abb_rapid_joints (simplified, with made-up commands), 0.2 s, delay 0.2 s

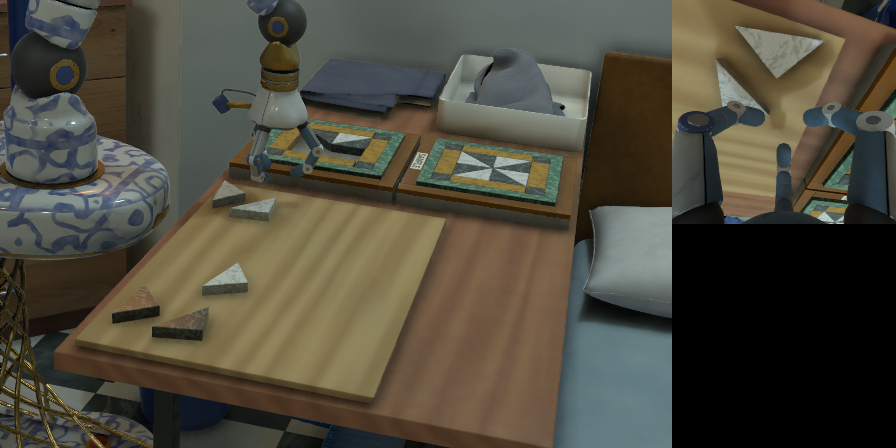R joints -52 18 -36 127 17 39 -70, 387 122 58, 0 1 -100, 27 96 1, 47, tips 0 -32 133, 27 16 133, -27 15 133. Torso joints 466. Base. Camera 831 -1498 723, -19 90 -40, 97 24 7
MoveAbsJ [-52.1,17.7,-35.7,127.5,16.8,38.9,-69.7], v10, fine, tool0;
g_MoveTo 46.8;
Set_thumb [0.0,-31.6,133.2];
Set_index [27.2,15.7,132.8];
Set_middle [-27.2,15.5,132.8];
Set_torso [466.5];
Set_base [0.0,0.0,0.0];

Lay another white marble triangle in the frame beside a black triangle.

MoveAbsJ [-41.2,17.5,-34.2,131.8,17.1,35.1,-86.5], v300, fine, tool0;
g_MoveTo 46.4;
Set_thumb [0.0,-31.5,133.2];
Set_index [27.2,15.8,132.8];
Set_middle [-26.8,15.1,132.7];
Set_base [0.0,-0.1,0.0];
